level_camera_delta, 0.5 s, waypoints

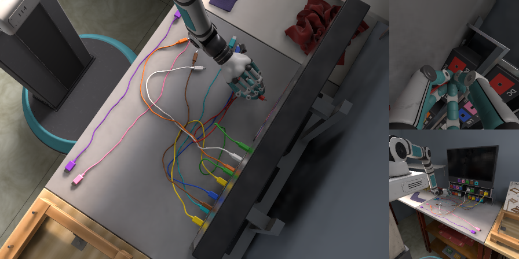R 209 1221 399, 71 41 -57, 5 -84 -54, 3, tips 0 -15 145, 4 -5 144, 5 6 144, -5 1 143, -18 -1 145. Base. Camera 1274, 1 98 22, 100 -1 0

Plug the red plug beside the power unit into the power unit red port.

R519505490486500499497t500512493i486508489m490487489r511490490l518500490 B500500500
